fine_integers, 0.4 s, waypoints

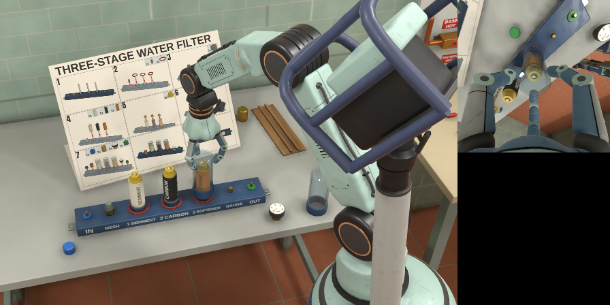R 434 -239 170, 0 0 -100, -72 70 0, 48, tips 0 -31 146, 28 16 146, -29 17 146. Base. Camera -3 930 1266, 22 -72 -65, -95 -30 1
43350,-23899,17044,-12195,28931,38,4845,0,-3096,14610,2828,1638,14632,-2857,1655,14621,0,0,0

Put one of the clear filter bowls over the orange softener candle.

43348,-23951,16904,-10729,29507,41,3401,0,-1593,14084,942,572,13885,-961,584,13870,3,-20,9
